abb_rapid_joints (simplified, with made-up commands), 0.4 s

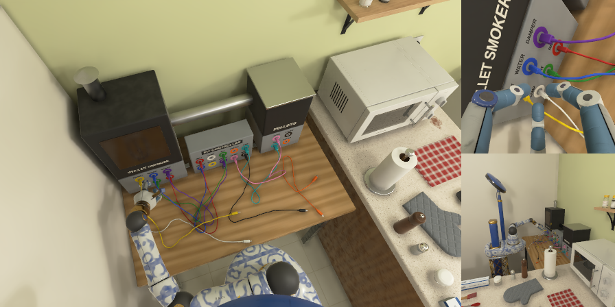R joints -91 98 -102 85 -100 -55 25, 588 371 167, 75 -17 -65, -63 14 -76, 24, tips 0 -20 147, 17 10 146, -18 10 147. Torso joints 587. Base. Camera 9 180 1335, 47 -15 -87, -32 -95 -1
MoveAbsJ [-90.9,97.7,-102.3,85.0,-99.9,-55.0,24.6], v10, fine, tool0;
g_MoveTo 24.4;
Set_thumb [0.0,-20.2,146.5];
Set_index [17.3,10.3,146.3];
Set_middle [-17.5,10.0,146.9];
Set_torso [587.3];
Set_base [0.0,0.0,0.0];

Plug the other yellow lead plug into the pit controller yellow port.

MoveAbsJ [-93.0,101.3,-104.2,89.0,-109.5,-64.2,40.6], v200, fine, tool0;
g_MoveTo 24.7;
Set_thumb [0.0,-19.6,146.5];
Set_index [17.2,10.4,146.4];
Set_middle [-17.4,9.9,146.3];
